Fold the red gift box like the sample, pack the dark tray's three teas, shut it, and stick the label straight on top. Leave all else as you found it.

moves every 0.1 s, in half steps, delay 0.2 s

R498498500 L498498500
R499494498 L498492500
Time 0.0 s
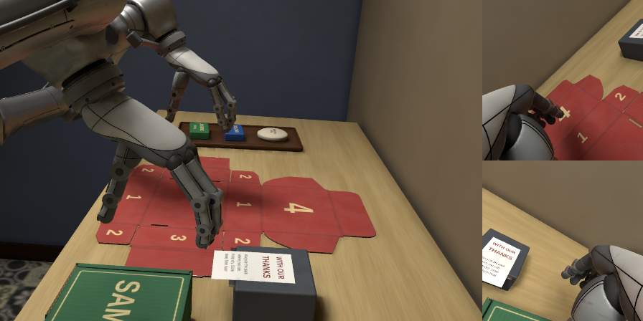C520 R480569384500600500597500475104t509490633i525612635m507613635r489613631e427529308 L482575504500600500403500525104t509510633i525388635m507387635r489387631e403579555

R497480497e502484500 L497480497e500482500
R496464499e502466500 L497464497e500464500
R496448499e501454502 L496448499e500452500
R496444499e501452504 L496442499e502446499
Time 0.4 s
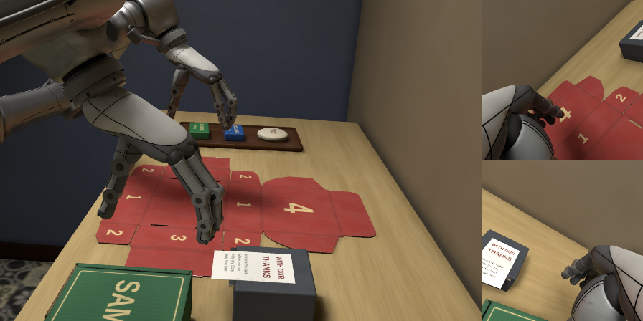C520 R480567384500600500597500475104t509490633i525612635m507613635r489613631e427528308 L482573504500600500403500525104t509510633i525388635m507387635r489387631e403577555

R499446498e501454502 L498444500e502448499
R499450498e501454502 L499450498e500450500
R498454500e501458502 L499456498e500456500
R496458499e501460502 L496458499e500458500
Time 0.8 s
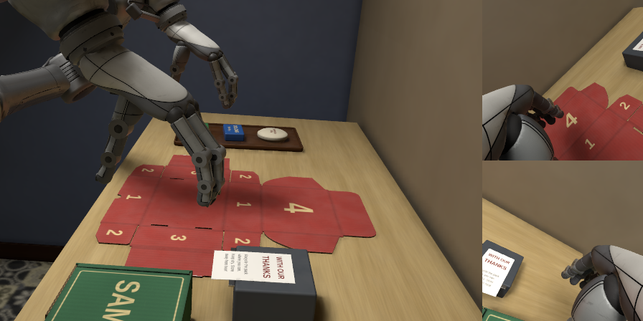C520 R480556384500600500597500475104t509490633i525612635m507613635r489613631e426518308 L482562504500600500403500525104t509510633i525388635m507387635r489387631e404567555

R496466499e504466501 L496464499e500466500
R496478499e504476499 L496478499e498476500
R498492500
hold
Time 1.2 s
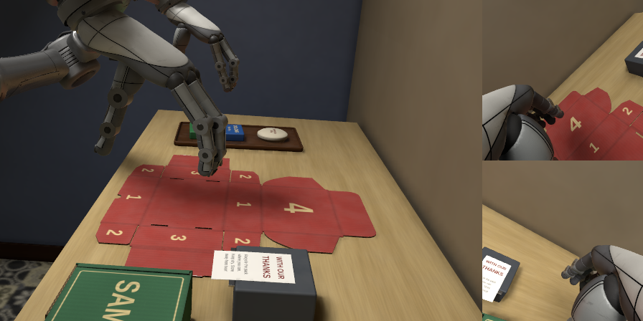C520 R480548384500600500597500475104t509490633i525612635m507613635r489613631e426509308 L482554504500600500403500525104t509510633i525388635m507387635r489387631e404558555

hold
L499494498
hold
B499502500
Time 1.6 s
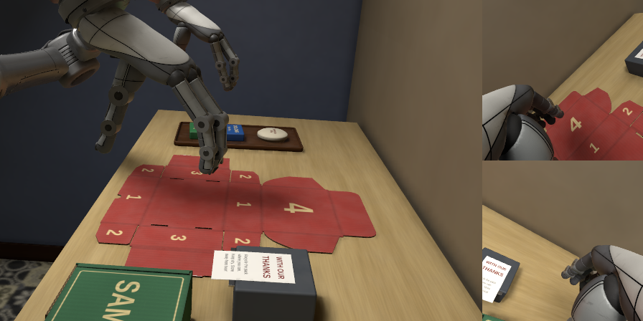C520 R480548384500600500597500475104t509490633i525612635m507613635r489613631e427508308 L482554504500600500403500525104t509510633i525388635m507387635r489387631e403557555

B497507500
B494514499
B491521499
B488529499
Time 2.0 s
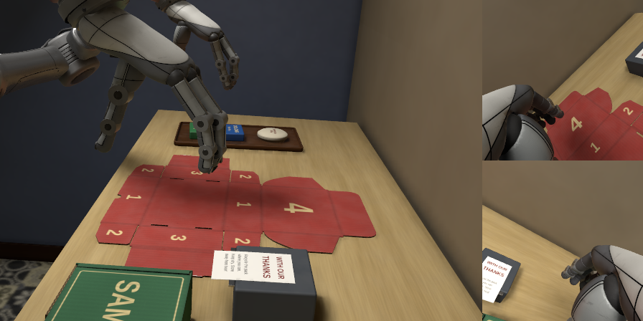C520 R480548385500600500597500475104t509490633i525612635m507613635r489613631e426508309 L482554505500600500403500525104t509510633i525388635m507387635r489387631e403557556

B485536499
B482541498
B480547498
B478552497
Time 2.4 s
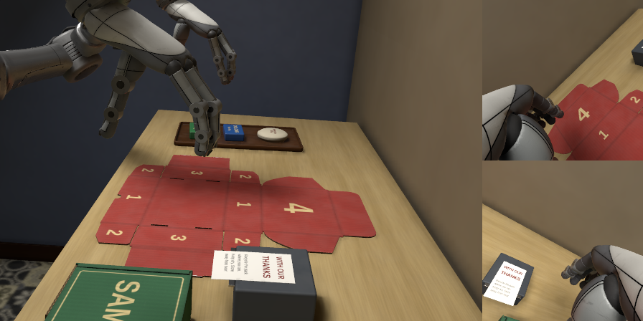C520 R478548399500600500597500475104t509490633i525612635m507613635r489613631e424508321 L480554519500600500403500525104t509510633i525388635m507387635r489387631e402557568

B476557497
B474561497
R496498499 B473564498
B472566497
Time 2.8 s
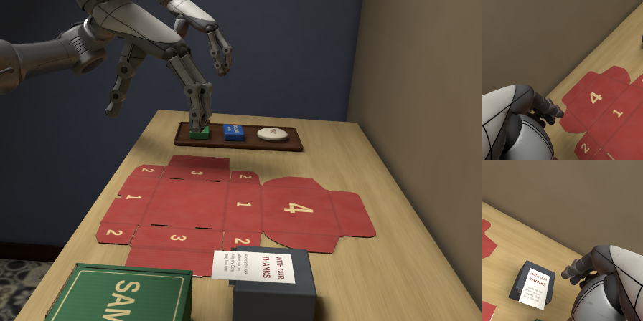C520 R474548421500600500597500474104t509490633i525612635m507613635r489613631e420508343 L477554542500600500403500526104t509510633i525388635m507387635r489387631e400557590

L496498499 B471568497
B470569497
B470570497
B471568497
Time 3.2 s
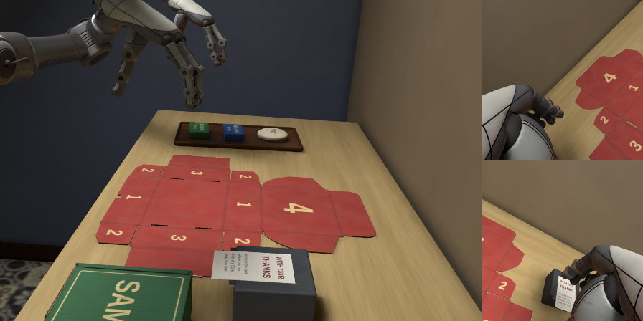C520 R470548450500600500596500473104t509490633i525612635m507613635r489613631e415508372 L474554570500600500404500527104t509510633i525388635m507387635r489387631e397557619

B472567497
B473565497
B474562497
B475558498
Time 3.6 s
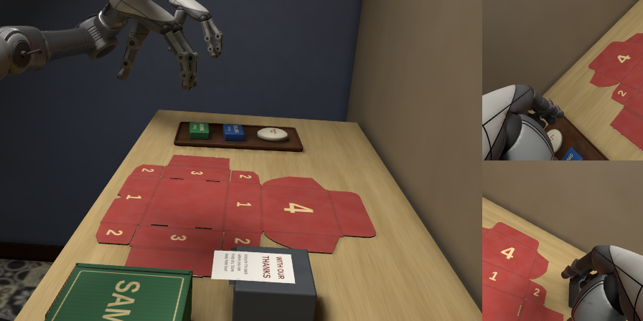C520 R465548480500600500596500472104t509490633i525612635m507613635r489613631e410508402 L471554600500600500404500528104t509510633i525388635m507387635r489387631e394557649

B477554498
B479549498
B481544498
B484538498
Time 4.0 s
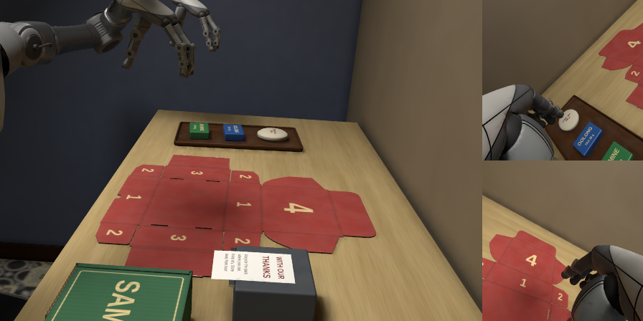C520 R462548504500600500596500471104t509490633i525612635m507613635r489613631e406508428 L468554625500600500404500529104t509510633i525388635m507387635r489387631e392557675

B487531498
B489524499
B492517500
B496510500
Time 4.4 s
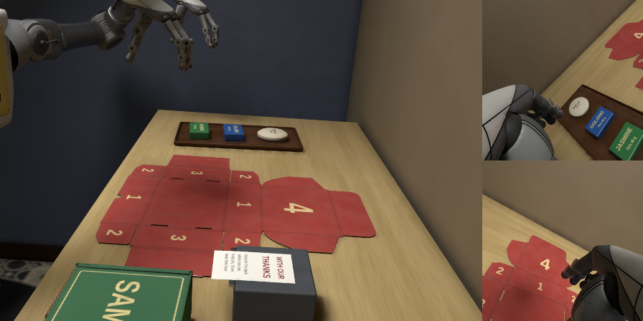C520 R460548520500600500596500471104t509490633i525612635m507613635r489613631e404508445 L467554640500600500404500529104t509510633i525388635m507387635r489387631e391557693

hold
hold
hold
hold
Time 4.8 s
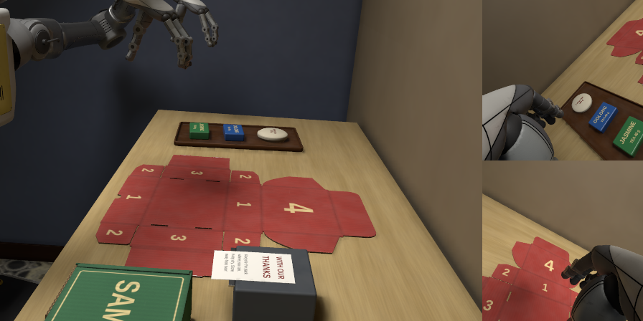C520 R460548523500600500596500471104t509490633i525612635m507613635r489613631e403508450 L467554644500600500404500529104t509510633i525388635m507387635r489387631e390557698

hold
hold
hold
hold
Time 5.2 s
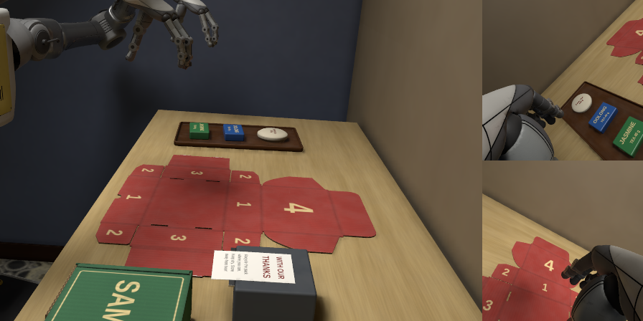C520 R460548524500600500596500471104t509490633i525612635m507613635r489613631e403508450 L466554644500600500404500529104t509510633i525388635m507387635r489387631e390557698

hold
Li498500500m499513500r500505501
Li495500500m498542489r499529498
Li493500500m500559463r499563474
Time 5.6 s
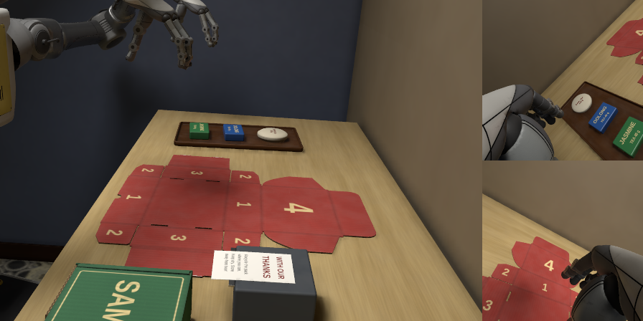C520 R460548523500600500596500471104t509490633i525612635m507613635r489613631e403508450 L467554644500600500404500529104t509510633i525388635m506388635r489387631e390557698

Li494500500m501546449r500560447
Lm502520461r505532450
Lm501504482r501507472
Lr500501491
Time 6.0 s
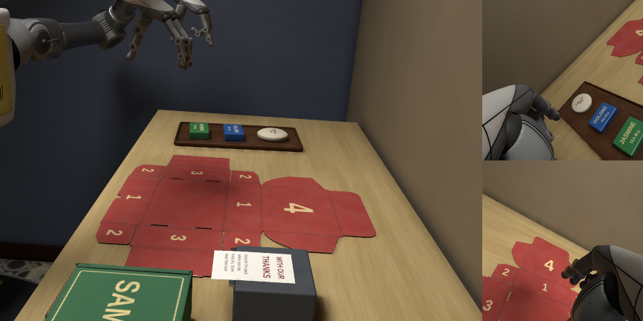C520 R460548523500600500596500471104t509490633i525612635m507613635r489613631e403508450 L467554644500600500404500529074t509510633i517388634m506452590r489456591e390557698

Lr500499494
hold
Rm500499500
Ri497500500m499484499r500491501
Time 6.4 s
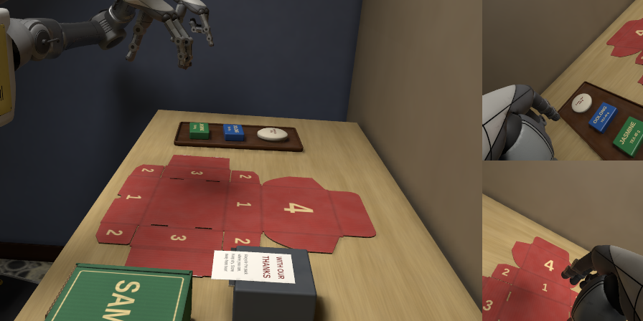C520 R460548523500600500596500471104t509490633i525612635m507613635r489613631e403508450 L467554644500600500404500529073t509510633i517388634m507453581r489457572e390557698

Ri494500500m498457486r499460495
Ri493500499m500443461r500435467
Ri495500499m501457450r501446447
Rm502481464r502476454
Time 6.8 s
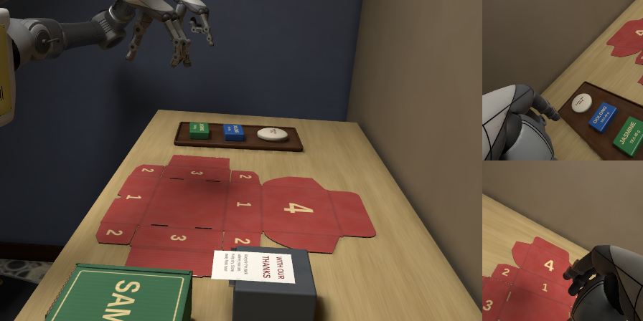C520 R460548523500600500596500471089t509490633i520612635m505578626r488582629e403508450 L467554644500600500404500529073t509510633i517388634m507453581r489456571e390557698

Rr501496477
Rm500499495r500499492
Rm500500498r500501494
Rr500501496
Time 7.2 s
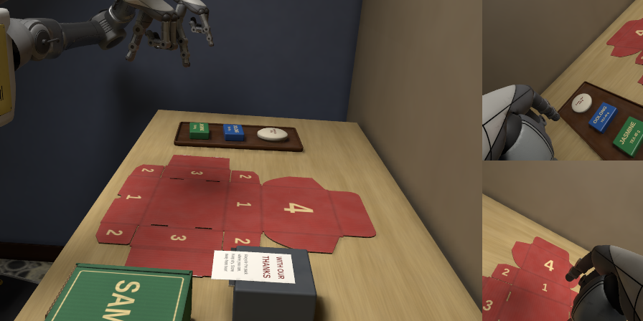C520 R460548523500600500596500471073t509490633i517612634m506547582r489543576e403508450 L467554644500600500404500529073t509510633i517388634m507453581r489456571e390557698

hold
R495502503503498503500
R489508510507496506500
R483516518512492509500e503514495
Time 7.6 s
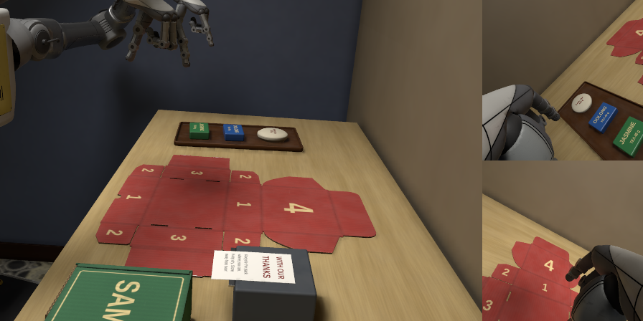C520 R460548523500600500596500471073t509490633i517612634m506547580r489543571e403508450 L467554644500600500404500529073t509510633i517388634m507453581r489456571e390557698

R477522525519490513500e502516490
R471526534527488517500e504526484
R465526541532486521500e505532481
R457524549539484524500e504538478
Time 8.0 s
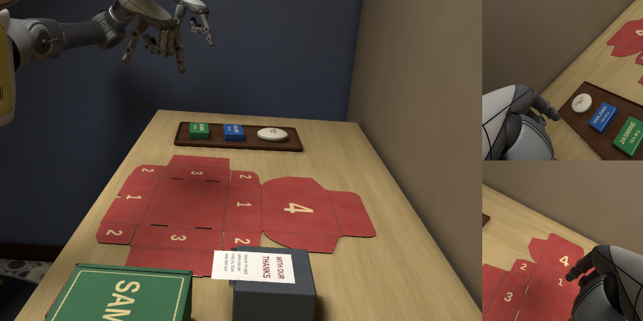C520 R456552528491599510597511477074t509490633i517612634m506547580r489543571e404510449 L467554644500600500404500529073t509510633i517388634m507453581r489456571e390557698

R451518556546484528500e502542476
R445508560554486530500e501550471
R445492562561490534500e502558469
R447474563569494538500e498560467
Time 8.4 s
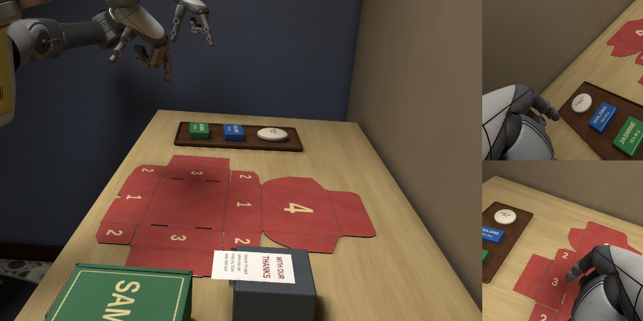C520 R446556540472589535595532494074t509490633i517612634m506547580r489543571e404517445 L467554644500600500404500529073t509510633i517388634m507453581r489456571e390557698

R454452558576500540500e496562468
R466430553584508544500e492568465
R483408543590518550500e492576467
R508394527593526557500e491580469
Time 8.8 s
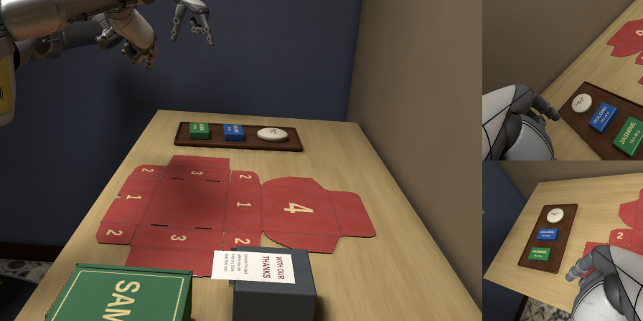C520 R436548555451553570583553518074t509490633i517612634m506547580r489543571e404527438 L467554644500600500404500529073t509510633i517388634m507453581r489456571e390557698

R534390505591534563500e490580473
R559398486587542570500e491580477
R579416466582546577500e494578484
R596442448578548584500e494576490
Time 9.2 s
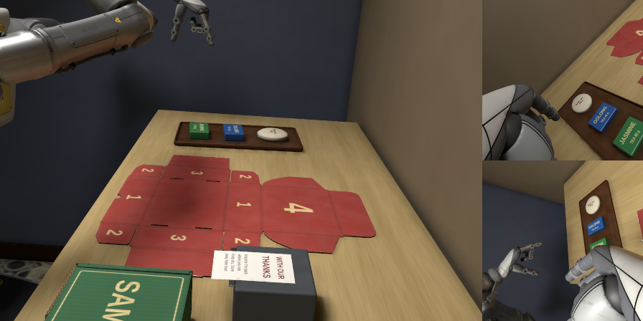C520 R440524560461482590564565541074t509490633i517612634m506547580r489543571e402541432 L467554644500600500404500529073t509510633i517388634m507453581r489456571e390557698

R607474430574550589500e492574492
R614514416570552596500e489572493
R618556402565554601500e487572495
R617602388558556606500e483568494
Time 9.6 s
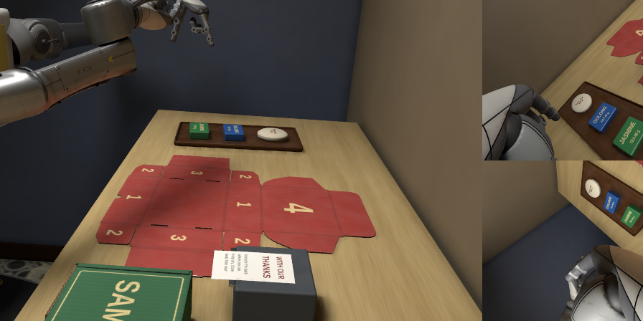C520 R463512548519431570540570559074t509490633i517612634m506547580r489543571e400555429 L467554644500600500404500529073t509510633i517388634m507453581r489456571e390557698

R610642369552560612500e480556491
R596668351545564615500e477542486
R572670341538562611500e476522481
R544656338532556601500e475506477
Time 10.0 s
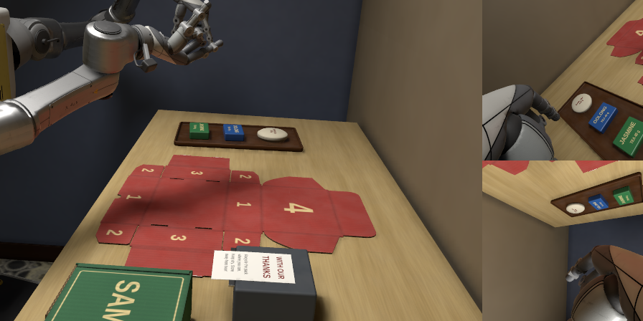C520 R490536522586454523514564576074t509490633i517612634m506547580r489543571e396567427 L467554644500600500404500529073t509510633i517388634m507453581r489456571e390557698

R518636340532552593500e472492472
R497612351532546587500e477482476
R476590366531540580500e475478475
R457574386532534576500e477478478
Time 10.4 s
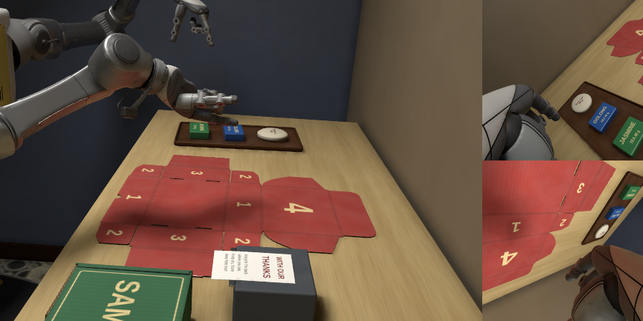C520 R499570488596520483505551586074t509490633i517612634m506547580r489543571e389570422 L467554644500600500404500529073t509510633i517388634m507453581r489456571e390557698

R442558405534530571500e475478477
R432542425533524566500e478476480
R427526440534520560500
R425508456533514556500
